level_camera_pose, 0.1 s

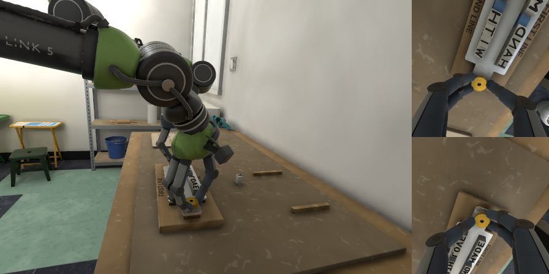R -10 218 347, 0 100 0, -73 0 -69, 18, tips 0 -17 145, 12 18 146, -12 18 147. L -72 218 564, 0 100 1, -84 1 -54, 19, tips 0 19 145, 12 -17 146, -12 -18 146. Base. Camera 1080, 2 27 96, 100 -7 0
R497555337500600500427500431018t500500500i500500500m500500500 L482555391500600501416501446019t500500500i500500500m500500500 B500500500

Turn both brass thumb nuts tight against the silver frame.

R497554337500600500430500429018t500499499 L482554391500600501418500443018t500501500
